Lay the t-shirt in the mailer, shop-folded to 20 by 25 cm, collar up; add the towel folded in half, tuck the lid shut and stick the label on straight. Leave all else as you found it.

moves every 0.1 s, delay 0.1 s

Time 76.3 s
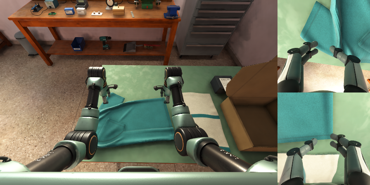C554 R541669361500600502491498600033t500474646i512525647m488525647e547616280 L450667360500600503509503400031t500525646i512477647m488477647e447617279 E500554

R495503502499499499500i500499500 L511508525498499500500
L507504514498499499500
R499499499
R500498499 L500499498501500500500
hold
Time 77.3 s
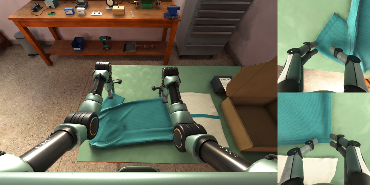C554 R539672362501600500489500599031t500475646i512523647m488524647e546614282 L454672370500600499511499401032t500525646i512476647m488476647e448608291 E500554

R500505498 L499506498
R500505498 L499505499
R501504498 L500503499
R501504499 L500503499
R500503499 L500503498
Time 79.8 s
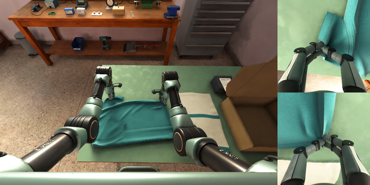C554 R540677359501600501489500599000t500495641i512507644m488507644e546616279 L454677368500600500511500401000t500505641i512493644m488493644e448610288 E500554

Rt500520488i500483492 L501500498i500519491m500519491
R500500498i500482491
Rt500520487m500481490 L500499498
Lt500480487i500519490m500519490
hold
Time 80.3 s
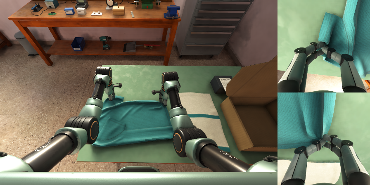C554 R540677359501600501489500599000t500496641i512506644m488507644e546616279 L454677367500600500511500401000t500504641i512494645m488494645e449610288 E500554

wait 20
R501496499502500501500 L499490498502500498500
R501493498504500502500 L499481496505500496500
R501491497505500503500 L499476494506500496500
R501491496506500503500 L500476492505500496500
R501491496506500502500 L501477491505500495500
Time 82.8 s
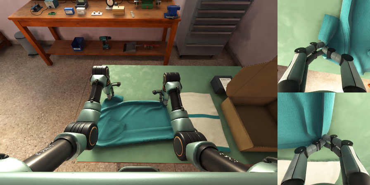C554 R540675358498600505489495599000t500496641i512505644m488506644e546618275 L454670366504600505511505401000t500504641i512494645m488494645e448614283 E500554

R501492496505500502500 L501479490506499495500
R500492495505500503500 L501480488506499495500
R501492494505500503500 L501481486505499495500
R501493493505500502500 L501481484505499496500
R501494493506500502500 L502482483505499496500
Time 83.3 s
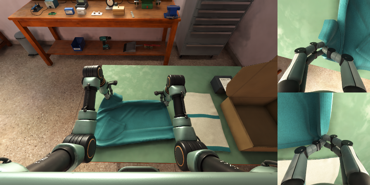C554 R540671356493599515490484598000t500496641i512505644m488506644e547622268 L454659361513598516514514402000t500504641i512494645m488494645e446620273 E500554

R501494492506501502500 L502484481505499495500
R501494492505501502500 L502486480505499495500
R501495492505500503500 L502487479505499495500
R501496492505500503500 L502489479505499495500
R502496491506501502500 L502491478505499496500
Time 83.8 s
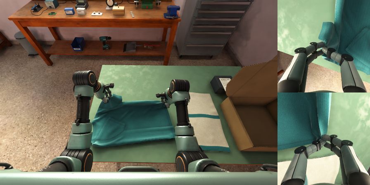C554 R541668353489596525491474596000t500496641i512505644m488506644e547625259 L456651351521594526517523404000t500504641i512494645m488494645e443626262 E500554

R502496491506501502500 L502492477505499496500
R501497490505500502500 L503494476505499495500
R501498491505500503500 L503496476505498495500
R501499491505501503500 L502499476505498495500
R502499490506501502500 L502500476506498495500
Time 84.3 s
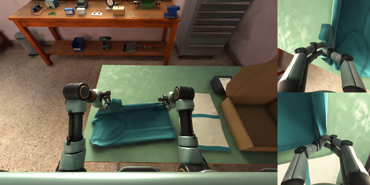C554 R541666349485593535493464593000t500496641i512505644m488506644e549628250 L457647339528589536522530407000t500504641i512494645m488494645e440629246 E500554

R501499490506501502500 L502501476506498496500
R501500491505501503500 L503503476505498497500
R501501491505501503500 L504506477504499499500
R502501492505501502500 L503507479504499500500
R501502492506501502500 L502508479505498500500
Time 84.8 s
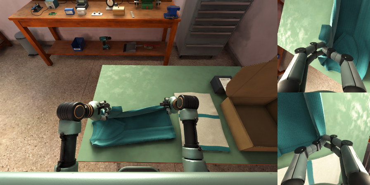C554 R542667344482588544497455589000t500496641i512505644m488506644e551629240 L458649327532583545527538411000t500504641i512494644m488494645e439629227 E500554

R501503492506501502500 L502510480505498500500
R501503492505501503500 L503511481504498501500
R501503493505501503500 L502513482504498501500
R501504494506501502500 L502515483505498501500
R501504494506501502500 L502515485505498501500
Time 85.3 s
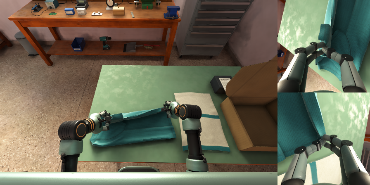C554 R542668341479582553501446584000t500496641i512505644m488506644e553629231 L459655317529579553530545416000t500504641i512494644m488494645e445624208 E500554

R501504495504501502500 L502516487504498500500
R500504496503500502500m500482491 L501517489503498500500
R500505496502500501500 L501518491
R500505497 L501519493
R500505498 L500520495
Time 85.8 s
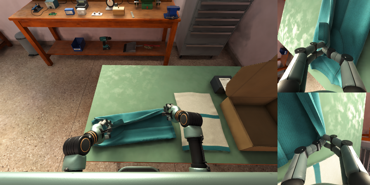C554 R542671339477577559504440580000t500496641i512505644m488506644e555629225 L460663311527576559532551420000t500504641i512494644m488494644e449618197 E500554

R500505499 L500518497
R500503499 L500510498
L500503499
hold
hold
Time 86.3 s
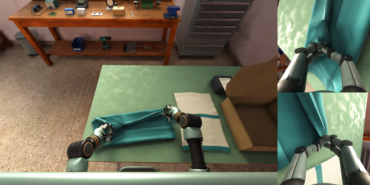C554 R542673338477577559504440580000t500496641i512505644m488506644e555629224 L460672309527576559532551420000t500504641i512494644m488494644e448618196 E500554

hold
hold
hold
R500499499
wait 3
R500499500 L500500502
R500499501 L500500504
L499500505
R499500501 L499500505
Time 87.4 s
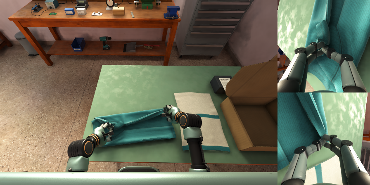C554 R542673339477577559504440580000t500496641i512505644m488506644e555629225 L460672311527576559532551420000t500504641i512494644m488494644e448618197 E500554

R499500501 L499500506
R500500501 L500501506
L500501505
R500499501 L500500504
R500499501 L499500505
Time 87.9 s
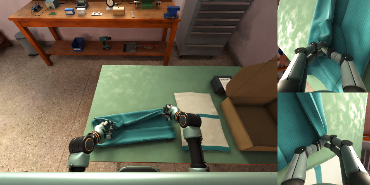C554 R542673339477577559504440580000t500496641i512505644m488506644e555629225 L460672314527576559532551420000t500504641i512494644m488494644e447620200 E500554

R500500501 L499500505
hold
L500500500
hold
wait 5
R500497500 L499485505499501500500
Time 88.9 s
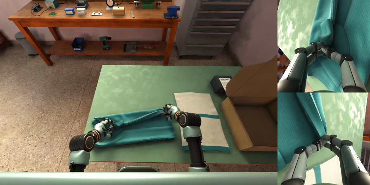C554 R542673340477577559504440580000t500496641i512505644m488506644e555629226 L460673316527576559532551420000t500504641i512494644m488494644e447621202 E500554

R499494501 L498472512497502500500
R499493503 L498468515496502500500
R499494503 L498471515496502499500
R500495503 L498474516496502499500
R500495503 L497478516495502499500
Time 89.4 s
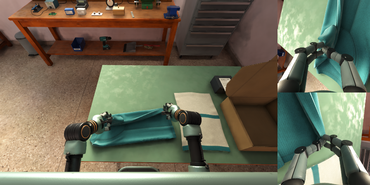C554 R542671341477577559504440580000t500496641i512505644m488506644e554629227 L459660321529579554530546417000t500504641i512494644m488494644e444625211 E500554

R499496503 L497484516495502499500
R499497503 L497489517496502500500
R499498504 L498495519496502500500
R500497505 L498498522495502499500
R500498506 L497499525495502499500
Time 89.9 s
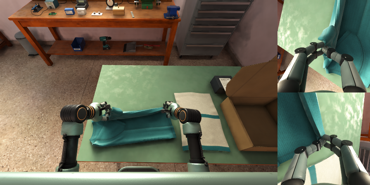C554 R542670343477577559504440580000t500496641i512505644m488506644e554629229 L458653331532583546527539412000t500504641i512494644m488494644e438629228 E500554

R499499507 L496499527495502499500
R499498507 L497499525495502500500
R499498506 L497498523496502500500
R500499504 L498498517497502499500
R500499503 L499498510
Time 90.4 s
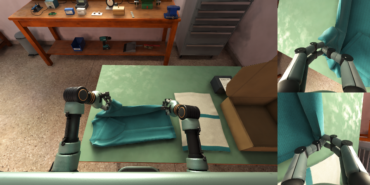C554 R541669347477577559504440580000t500496641i512505644m488506644e554629233 L456653345534586537524530408000t500504641i512494644m488494644e434629248 E500554

L499499504
L500499500
R500499498 L501499495
R500499496 L502499490502499501500
R501499495 L502499484503498501500
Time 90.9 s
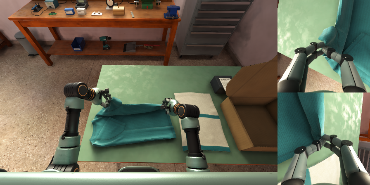C554 R541669348477577559504440580000t500496641i512505644m488506644e554629234 L456653347535587535523528407000t500504641i512494644m488494644e433628251 E500554

R501499493 L502499479504498500500
R501500492 L503499475505498500500
R501500492 L504500473505498501500
R501500492 L503499474505498501500
R501500493 L503499477505498501500
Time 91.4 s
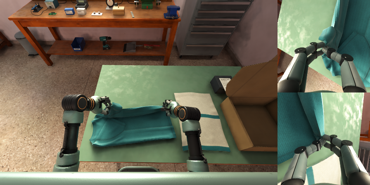C554 R542669345477577559504440580000t500496641i512505644m488506644e554629231 L457653338533584542526535410000t500504641i512494644m488494644e436629236 E500554

R500500494 L503502480505498500500
R500501494 L503504482504498500500
R501501495 L502507483503498501500
R501501495 L502511484503499500500
R501502495 L502515484504499500500
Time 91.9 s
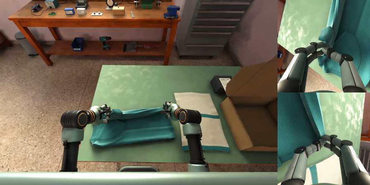C554 R542670342477577559504440580000t500496641i512505644m488506644e554629228 L458655326530581551529543415000t500504641i512494644m488494644e441628219 E500554

R500503495 L501518484504498501500
R500503495 L502520484503498501500
R501503495 L502522485503499500500
R501503496 L502524487503499500500
R500503496 L501523488503499500500
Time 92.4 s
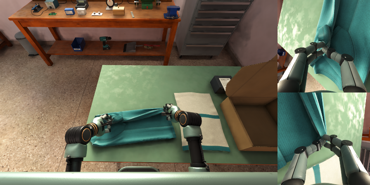C554 R542672340477577559504440580000t500496641i512505644m488506644e554629226 L459665318528578557531548418000t500504641i512494644m488494644e445623206 E500554

R500502497 L501514492502499500500
L500504497
hold
hold
hold
hold
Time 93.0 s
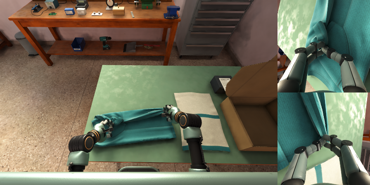C554 R542673339477577559504440580000t500496641i512505644m488506644e555629225 L460672315527576559532551420000t500504641i512494644m488494644e446621202 E500554

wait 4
L500499499
R500499497 L500499497
R501499495 L501499495
R501500495 L501499495
R500500496t500519489i500485493m500483492 L500500496t500482489i500517491m500516491
R500499497t500514493i500489495m500487494 L500500497t500486493i500513494m500513494
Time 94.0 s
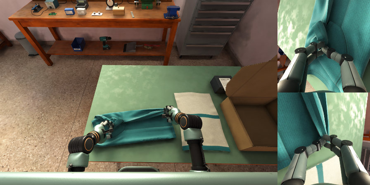C554 R543673337477577559504440580000t500496641i512505644m488506644e555628223 L460672314527576559532551420000t500504641i512494644m488494644e447620200 E500554

R500499498499500500500t500512494i500490496m500489495 L500499498t500488494i500511495m500511495
R500499499498499500500t500507497i500494498m500493497 L500499498499501500500t500493497i500507497m500507497
R500499499497499499500t500497501i500502501m500501500 L500499498498501500500t500503501i500498500m500498500
R500499499496499499500t500488503i500510502m500509502 L500499499497501500500t500512504i500491502m500491502
R500499500496499500500t500489503i500509502m500508502 L500499500497501500500
